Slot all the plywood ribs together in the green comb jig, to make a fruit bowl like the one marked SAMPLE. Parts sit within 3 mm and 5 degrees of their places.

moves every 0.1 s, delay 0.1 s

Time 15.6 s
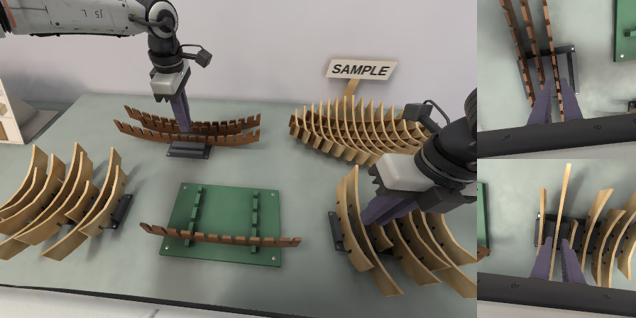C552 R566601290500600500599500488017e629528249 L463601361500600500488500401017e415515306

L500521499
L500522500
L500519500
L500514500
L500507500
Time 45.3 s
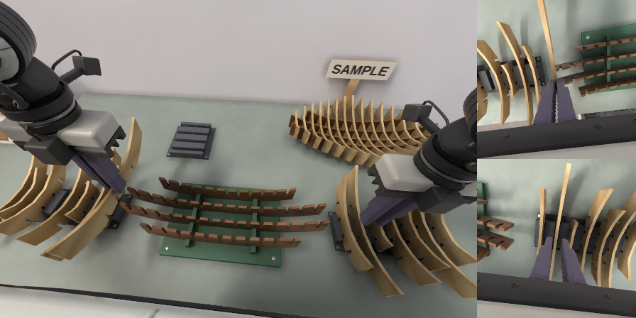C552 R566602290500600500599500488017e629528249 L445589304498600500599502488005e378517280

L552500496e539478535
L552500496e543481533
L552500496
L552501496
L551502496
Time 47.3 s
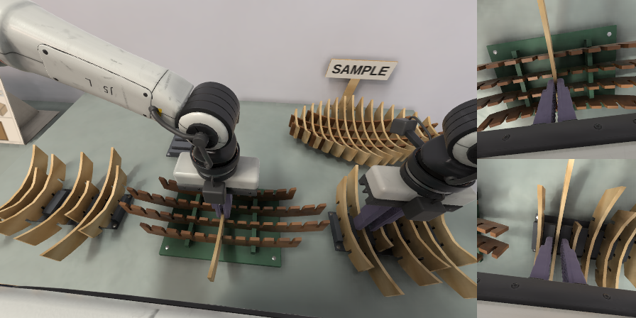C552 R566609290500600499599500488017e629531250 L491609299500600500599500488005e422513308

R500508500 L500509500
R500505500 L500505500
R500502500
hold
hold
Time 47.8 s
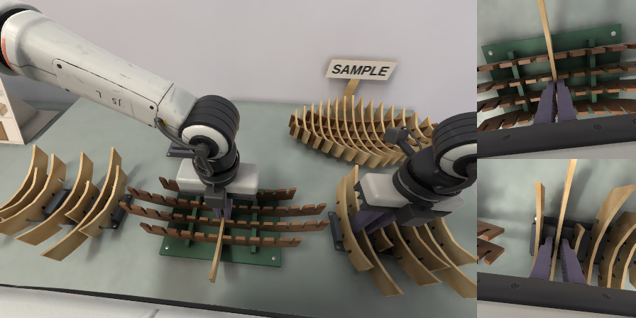C552 R566613290500600500599500489017e629532251 L491613299500600500599500488005e423515309

L500500500
hold
hold
hold
R500500500500500500483 L500500500500500500512
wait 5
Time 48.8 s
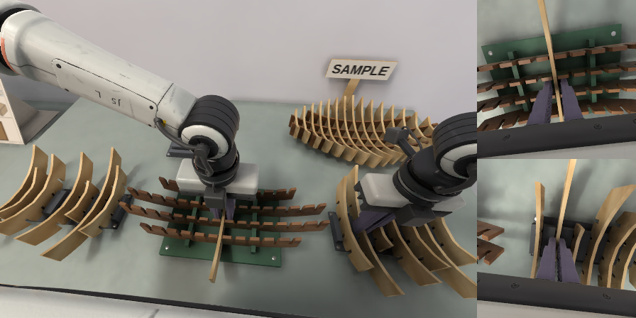C552 R566613290500600500599500489005e629532251 L491613299500600500599500488017e423515309

R500497500 L500497500
R500490500 L500491500
R500479500 L500481500
R500466500 L499467500
R496458500 L493460501
R488458501 L478466502
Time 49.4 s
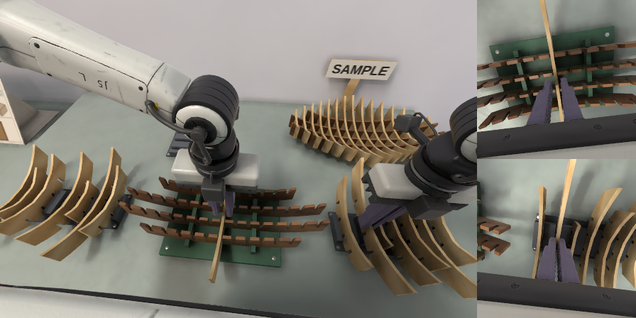C552 R566602290499600501599501489005e629528249 L491601299500600500599500488017e418509305

R477466502e486479521 L463477503
R462480504e476477535 L454489504
R452492505e467480544 L450498505
R449499505e464485544 L449501505
R448500505500501501500e461488541 L449500505
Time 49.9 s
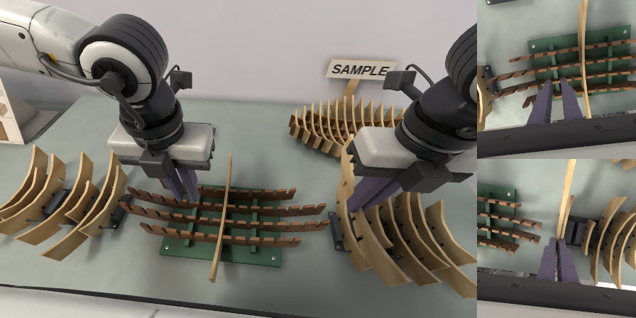C552 R551589292501600500599499489005e620518263 L471593301501600500599499488017e398510296

R449500504e458491537 L449500504
R449500505e456493533 L450500504
R448500505e454493529 L450500505
R448500505e452494525 L449501505
R449501505e452496521 L449501505
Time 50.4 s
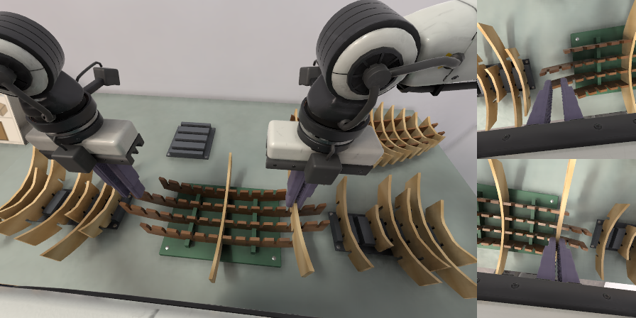C552 R519589295501600500599499488005e590512287 L441593304501600500599499488017e370523271

R453506505 L451504505
R460517504 L455510505
R472524503 L464516504
R487523502 L479517503
R497517501 L492514501
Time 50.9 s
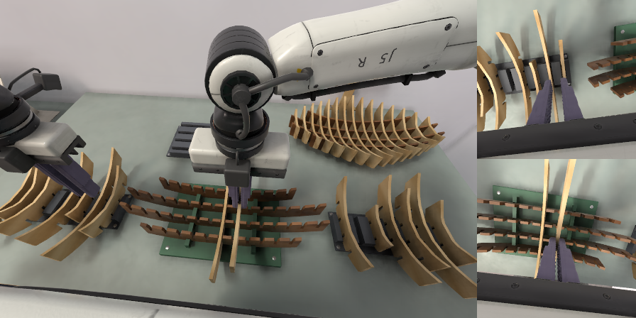C552 R498597298500600500599500488005e572516295 L418599307501600500599499488017e363535255

R501508500 L498507501
hold
hold
hold
R501508500 L500504500
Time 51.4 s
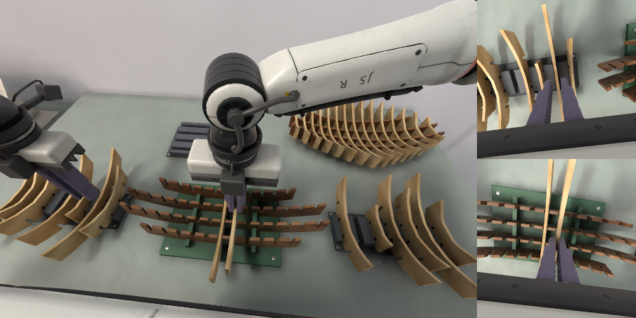C552 R498600298500600500599500488005e572518295 L417601307500600500599500488017e362535255

R500516500 L500508500
R500519500 L500515500
R500517500 L500519500
R500515500 L500519500
R500513500 L500515500
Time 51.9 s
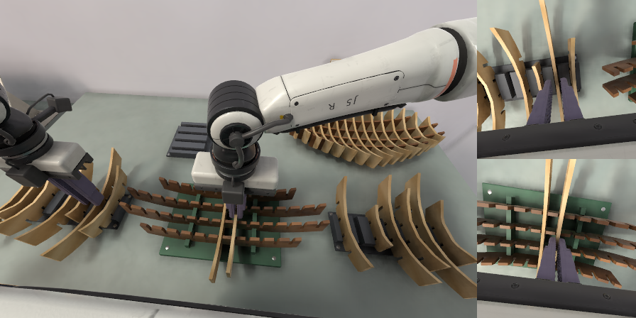C552 R498609298500600500599500488005e571522296 L417608307500600500599500488017e362536255

R500511500 L500511500
R500509500 L500509500
R500505500 L500505500
hold
hold
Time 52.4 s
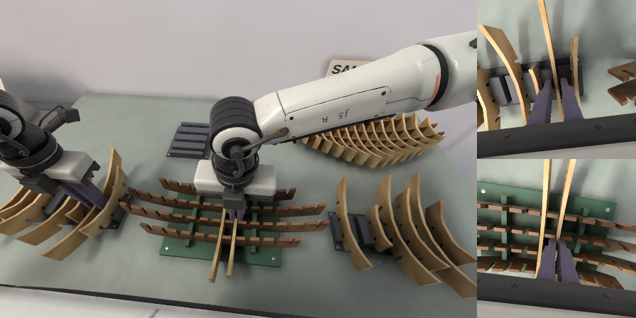C552 R498613298500600500599500488005e570524297 L417613307500600500599500488017e363536256

hold
R500500500
hold
hold
hold
R500500500500500500512 L500500500500500500483
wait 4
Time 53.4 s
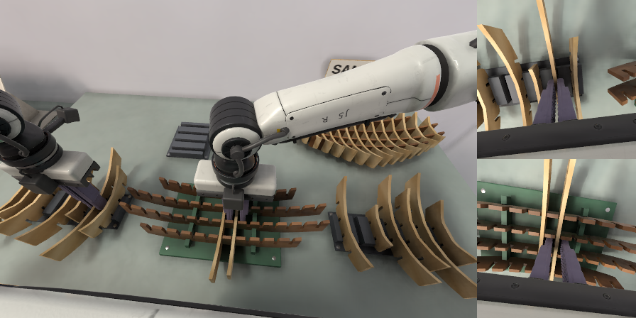C552 R498613298500600500599500488017e571524297 L417613307500600500599500488005e362536256

hold
R500497500 L500498500
R500491500 L500493500
R500480500 L500485500
R501465500 L500475500
R508459499 L501466500
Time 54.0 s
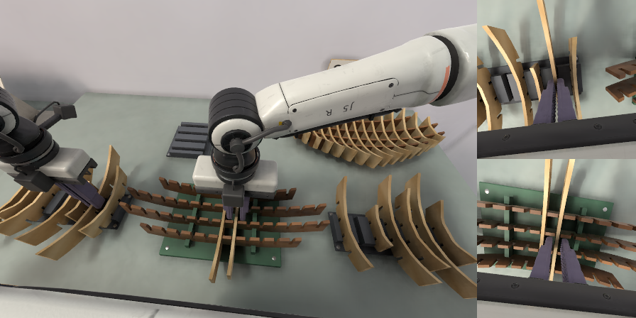C552 R498606298500600500599500488017e572520296 L417609307500600500599500488005e362536255

R525467498 L502462500
R540479496 L508464499
R549490495e547493481 L520472498
R552498495 L532481498
R552501495 L539491497e513477530
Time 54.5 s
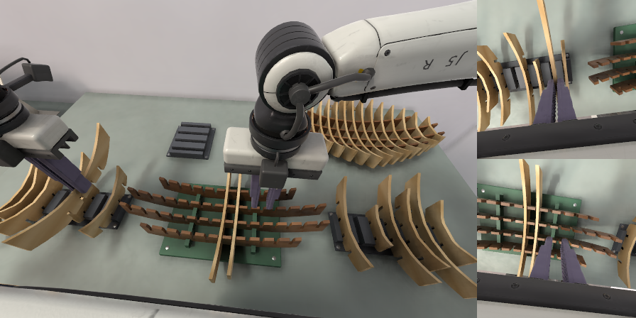C552 R514593296499600500599501488017e588515289 L421592307500600500599500488005e364532258

R553501495 L542498496500500500500
R553500495 L543499496
R552500495 L543500495
R552500495e539509459 L543500496
R552500495e535510456 L542500497
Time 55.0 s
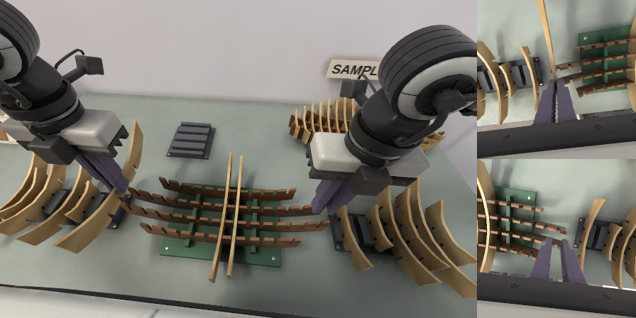C552 R545593292499600500599501488017e619520265 L446589304499600500599501488005e377518281

R552500495e531513454 L542500496
R552500496e527515452 L543500496
R553500496 L543500496
R553501495 L543501496
R552501495 L541504496e540489522
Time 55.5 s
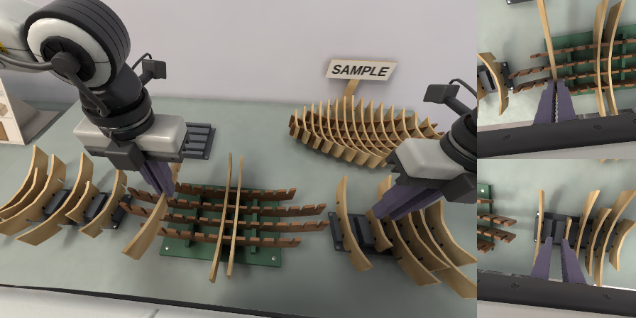C552 R571593289499600500599501488017e631527243 L467589301499600500599501488005e394511294

R550503496 L537509497
R548508496 L527519498
R540513497 L516524499
R524515498 L506520500
R510513499 L501512500
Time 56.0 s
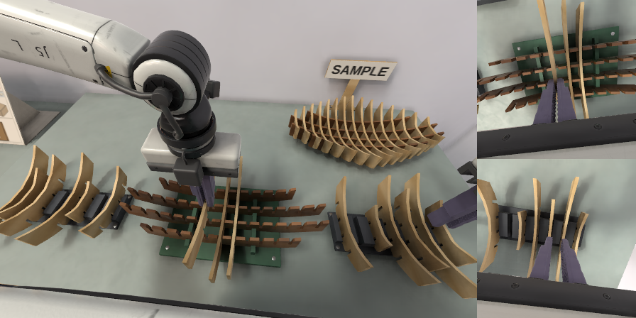C552 R599598286499600500599501488017e635537220 L484598299499600500599501488005e412511304

R503507500
L500501500
L500500500
hold
R499502500 L500503500
R499505501 L500510500
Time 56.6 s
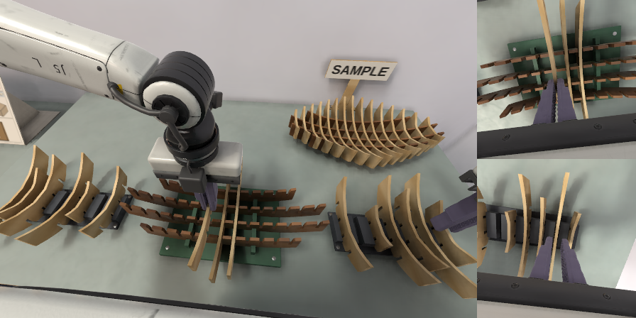C552 R600601286500600500599500488017e635537219 L484601299500600500599500488005e413512305

R500510501 L500516500
R500516500 L500518500
R500519500 L499517500
R500518500 L500515500
R500514500 L500513500
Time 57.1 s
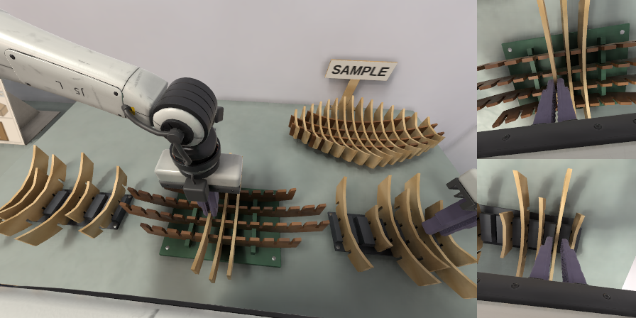C552 R600608286500600500599500488017e635538220 L484609299500600500599500488005e414517307

R500511500 L500510500
R500508500 L500508500
hold
hold
hold
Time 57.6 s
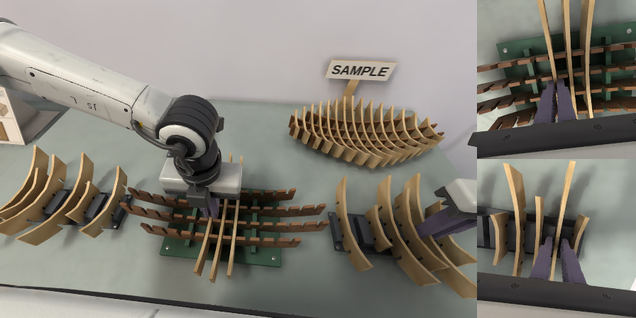C551 R600613286500600500599500488017e635538220 L484613299500600500599500488005e415519308

L500500500
hold
hold
hold
R500500500500500500483 L500500500500500500512
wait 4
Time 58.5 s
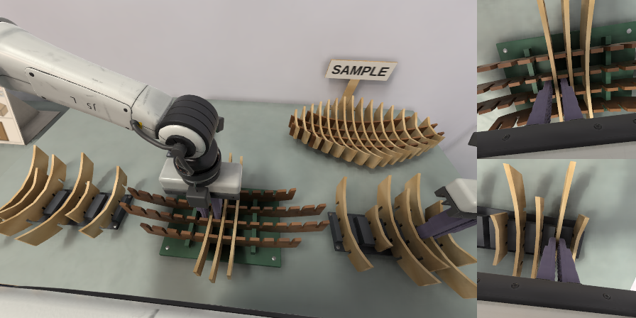C552 R600613286500600500599500488005e635538220 L484613299500600500599500488017e415519307

hold
R500498500 L500498500
R500492500 L500492501
R500484500 L500482501
R500471500 L499466500
R498461500 L493457500
R493458500 L475465502
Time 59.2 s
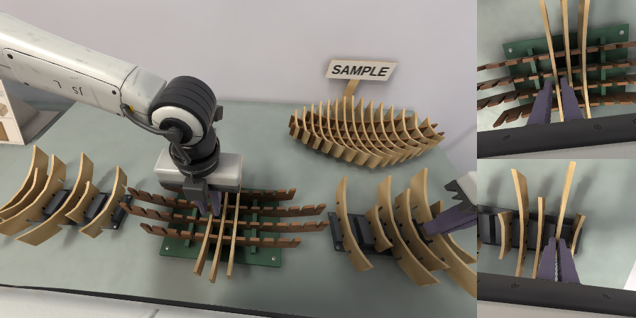C552 R600605286500600500599500488005e635538219 L484604300500600500599500488017e413515305

R484463502 L458480504
R470475503 L449491504e450504470
R458488504 L446498504
R453496504 L446500505
R451499505e490484541 L445501505
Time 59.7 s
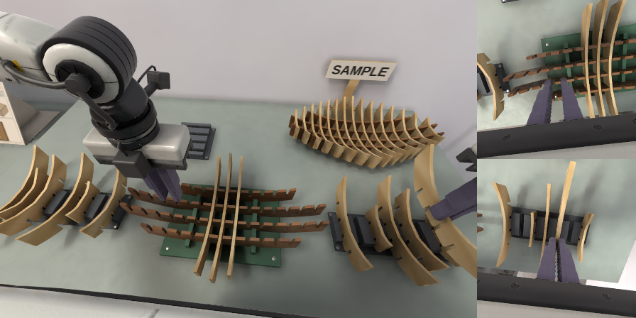C552 R585589288501600500599499488005e634531234 L460594302501600500599499488017e383517287

R451500505e485480543 L445501505
R451500505e482483544 L446500505
R451500504e477486545 L446500505
R451501504e473486544 L445501506
R451500505 L445501506
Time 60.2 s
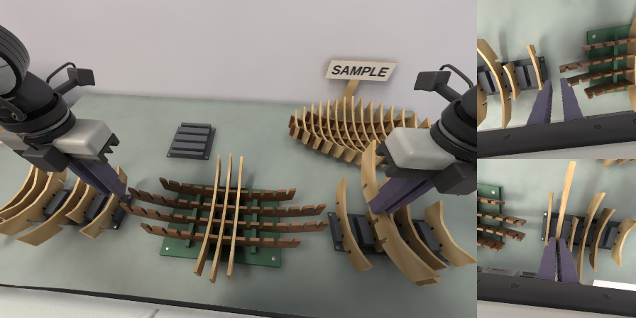C552 R558589291501600500599499488005e623522260 L430594306501600500599499488017e365530263

R451500505 L445500506
R451500505 L445500505
R451500504 L445500505
R451500504e456491532 L445500506
R452500505e456490527 L445500506
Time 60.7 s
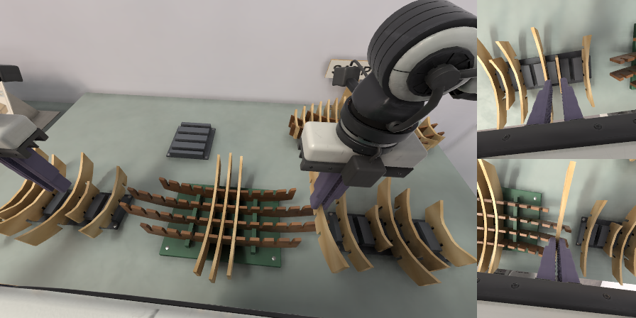C552 R534589294501600500599499488005e607517278 L403594309501600500599499488017e361539247

R452501505 L445501506
R454505504 L446502505
R462515504 L449507505e501508494
R473523503 L455512505
R486523502 L470515504
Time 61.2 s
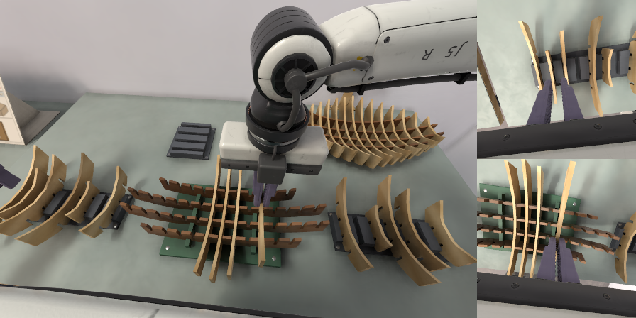C552 R509592297501600500599499488005e583516292 L375595312501600500599499488017e360544240

R496517501 L485515502
R501509500 L494508501
hold
hold
R500501500 L500501500
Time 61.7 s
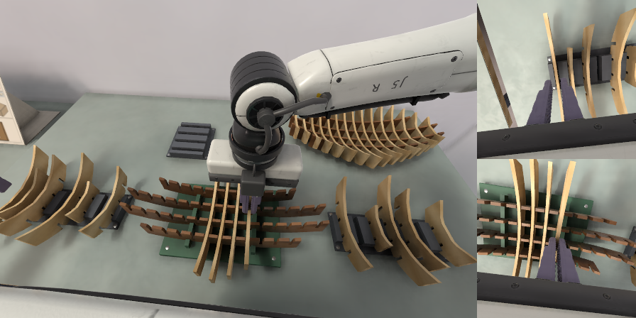C552 R505600297500600500599500488005e579520294 L366601313500600500599500488017e360545239

R500508500 L501504500
R500515500 L501509500
R500518500 L500515501
R500518500 L500519501
R500516500 L500518500
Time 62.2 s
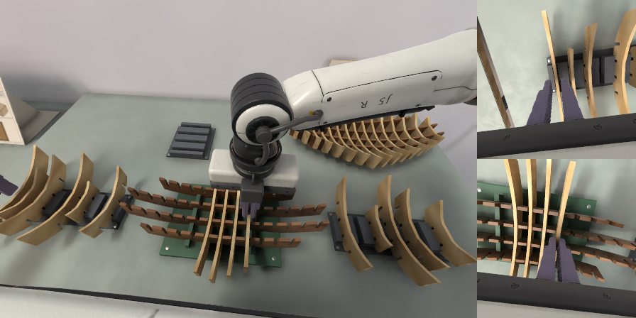C552 R505606297500600500599500488005e579523295 L366606313500600500599500488017e360545238

R500513500e498502501 L500515500
R500510500e497502501 L500512500
R500508500 L500509500
R500506500 L500505500
hold
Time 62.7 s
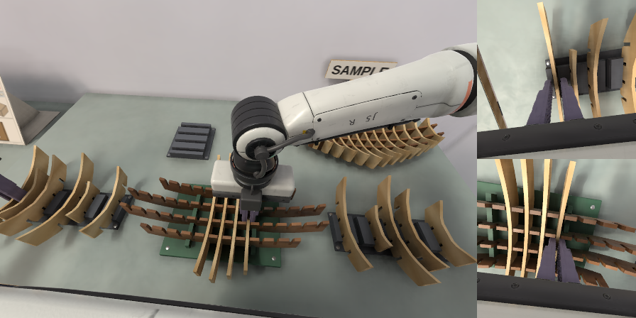C551 R505612297500600500599500488005e578526296 L366613313500600500599500488017e360545238

hold
hold
R500500500
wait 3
R500500501500500500512 L500500500500499500483
hold
R500500500
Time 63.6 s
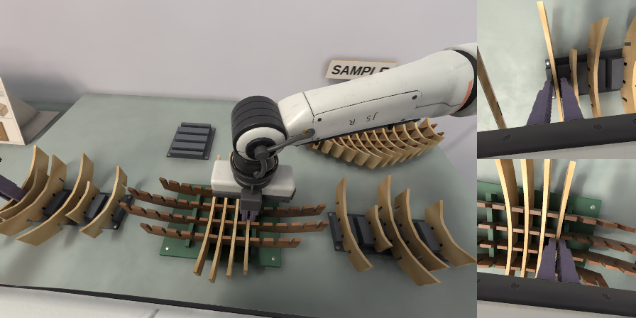C552 R505612297500600500599500488005e578526296 L366613313500600500599500489017e360545238

hold
hold
hold
R500499500 L500497500
R500497500 L500490500
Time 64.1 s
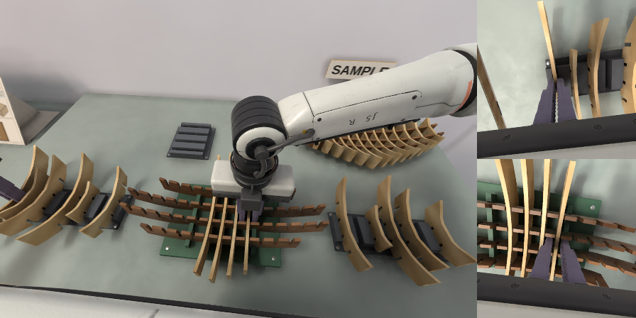C552 R505612297500600500599500488017e578526296 L366613313500600500599500489005e360545238

R500491500 L500480500
R500481500 L500467501
R501473499 L503458500
R504468499 L511458499
R510470499 L522465498
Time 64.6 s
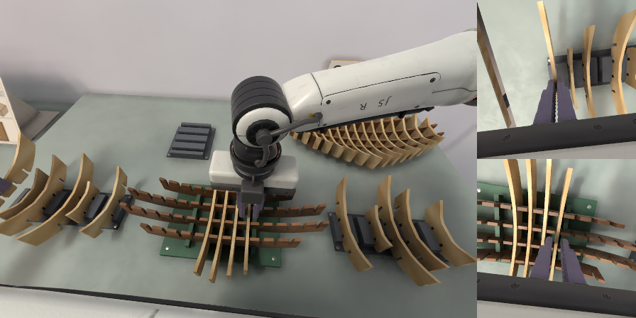C552 R505604297500600500599500488017e579522294 L367599313500600501599500489005e360544239

R521478499 L536479497
R531487498 L546492496
R536495496 L551498495
R536499496e533499483 L552500496
R537500497e531500481 L551501496
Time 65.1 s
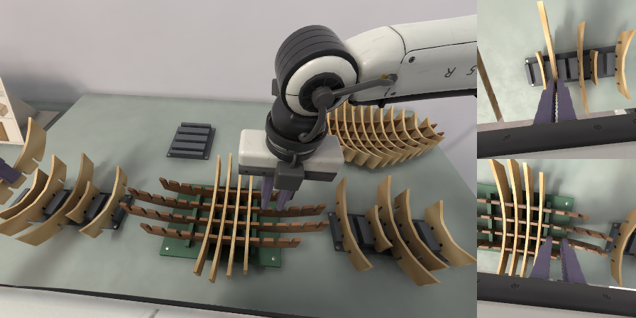C552 R520594295499600500599501488017e596518286 L389589310499600501599501489005e360540245

R537500497e531502479 L551501495
R537500497 L551500495
R537500497 L551500495
R537500496 L551500495e510479531
R536500496 L551500496
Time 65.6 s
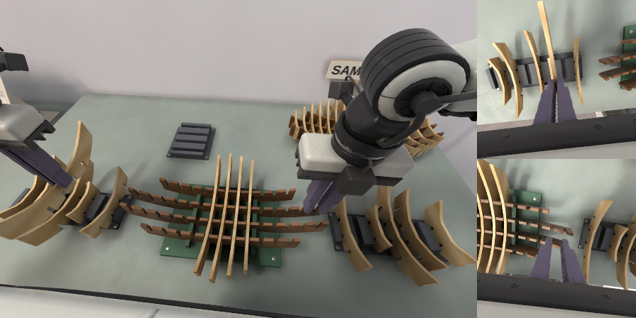C552 R538594293499600500599501488017e611520275 L414589307499600500599501489005e362534255

R536500497 L551499496
R537500497 L552501495
R537500496500499499500 L552500496
R536500496 L551500496e532476540
R536501497 L551500496e535477538
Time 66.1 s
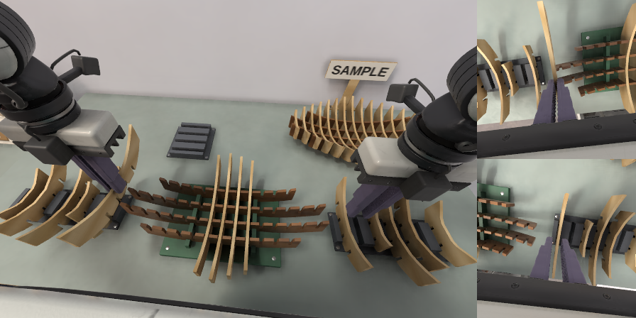C552 R558594291499600500599501489017e625525256 L443589304499600500599501489005e373521276

R536502497 L551500497e539479536
R536503497 L552501497
R533506497 L548506497
R527512498 L540516497
R519514499 L529523498
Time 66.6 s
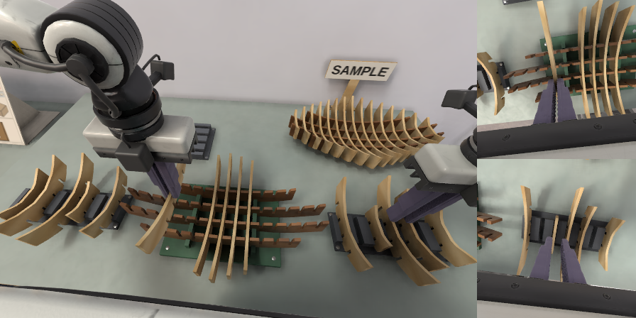C552 R578596289500600500599501489017e633531237 L470590301499600500599501489005e396511296

R510512499 L514523500
R503508499 L503517501
R500504500 L500508501
hold
hold
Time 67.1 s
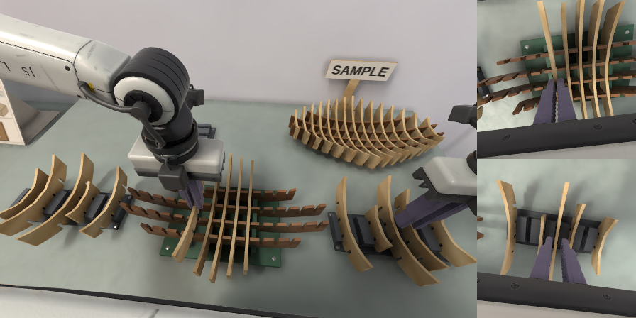C552 R583601288500600500599500489017e634534233 L478600300500600500599500489005e405514302

R500503500 L500508500
R500508500 L499516500
R500515500 L499519500
R500519500 L500517500
R500519500 L500515500e504504503
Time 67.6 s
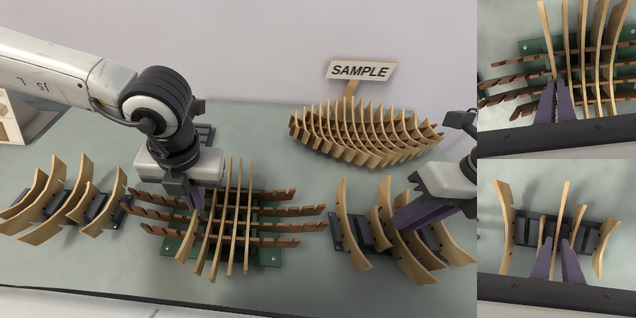C552 R583605288500600500599500489017e634535233 L477606300500600500599500489005e405517303

R500515500 L500513500
R500512500 L500511501
R500509500 L500509501
R500505500 L500505501
hold
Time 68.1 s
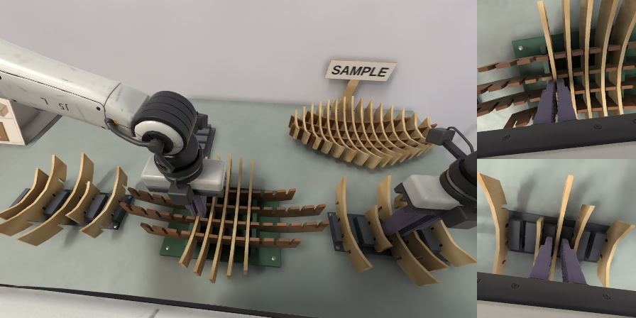C551 R583613288500600500599500489017e634537234 L477612300500600500599500489005e407520305

hold
hold
L500500500
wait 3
R500500500500501500483 L500500501500500500512
hold
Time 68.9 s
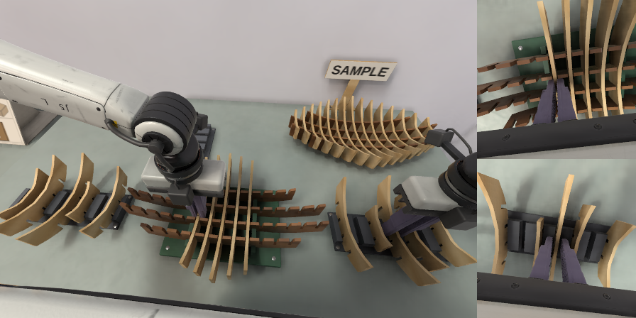C552 R583613288500600500599500489017e634537234 L477612300500600500599500489005e407520305

hold
hold
hold
hold
R500497500 L500498499
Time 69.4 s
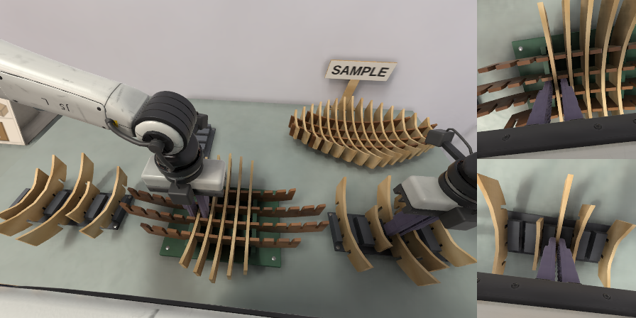C552 R583613288500600500599500488005e634537234 L477612300500600500599500489017e407520305

R500489500 L500492500
R500478500 L500481500
R500465500 L499466500
R496457501 L491460500
R487458501 L474469502
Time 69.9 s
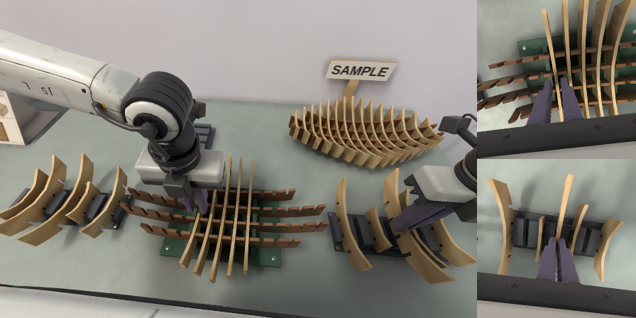C552 R583601288500600501599500488005e634534233 L477601301500600500599500489017e403514301

R474467502 L459481504
R459482504e487481540 L451492505e455507466
R450494505e481480548 L449499505e456512463
R448499505e476483549 L449500505e460518462
R447500505e472486548 L449500505e464519460
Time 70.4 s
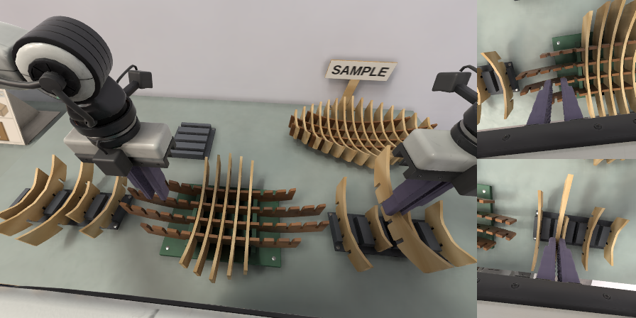C552 R566589290501600500599499488005e629526250 L456594303501600500599499489017e383517287

R447500505e467487547 L449500505e469520458
R447500505e463488544 L448501505e474522458
R447500505e458490541 L448501505
R447501505e456492537 L448500505
R447501505e454494533 L449501505
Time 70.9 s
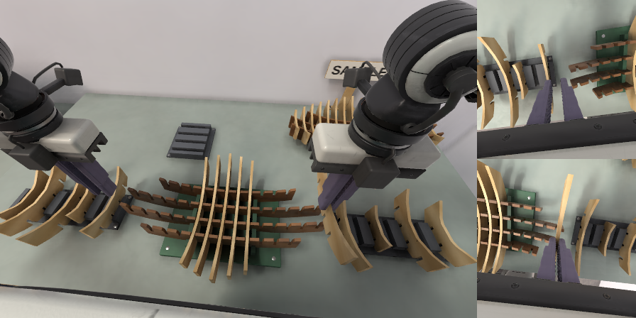C552 R537589293501600500599499488005e610519276 L428594306501600500599499489017e366529264

R450505505e455498528 L450504505
R458516505e461504522 L453509505
R470524504 L461513504
R486523502 L477515502
R497517501 L490513501
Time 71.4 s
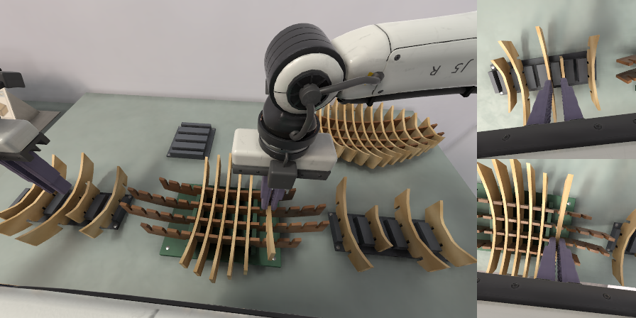C552 R513595296501600500599499488005e587519291 L403598309501600500599499489017e361539247

R501509500 L497507501
hold
R500500500
hold
R500503500 L500501500500501500500
R500510500 L501505500
